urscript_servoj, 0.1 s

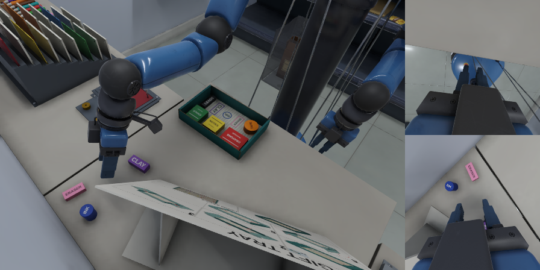R joints -2 34 73 -4 -82 34, 717 -208 880, 41 -5 -91, -50 -85 -18, 46. L joints -5 -39 131 7 -82 1, 235 173 761, 16 -14 -98, -7 -99 13, 19. Torso joints 647. Base. Camera 818 134 1384, -50 -35 -79, -62 79 4
servoj([-0.0357, 0.5847, 1.2750, -0.0673, -1.4373, 0.5992]) # right
rq_move(129) # right
servoj([-0.0890, -0.6779, 2.2826, 0.1285, -1.4338, 0.0193]) # left
rq_move(203) # left
set_torso([0.647])
set_base([0.000, 0.000, 0.0000])

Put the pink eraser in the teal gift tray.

servoj([-0.0096, 0.6842, 1.0768, -0.1043, -1.2706, 0.4489]) # right
set_base([0.000, 0.000, 0.0001])
